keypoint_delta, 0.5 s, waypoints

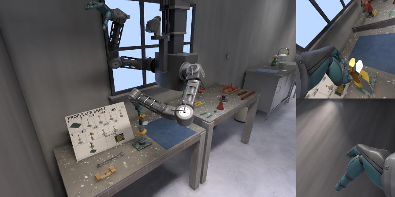R -259 -85 925, -31 57 -76, -33 -81 -48, 96, tips 15 -12 123, 21 106 124, 4 106 125, -13 107 122. L -79 568 1093, 1 100 0, -5 0 -100, 11, tips 16 -28 106, 17 -65 108, 6 -45 63, -10 -43 56. Base. Camera 851, -1 37 93, 100 3 0

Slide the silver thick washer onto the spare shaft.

R500500500 L500508500501500511500500488t500496498i501507497m500500500r500500500 B500500500
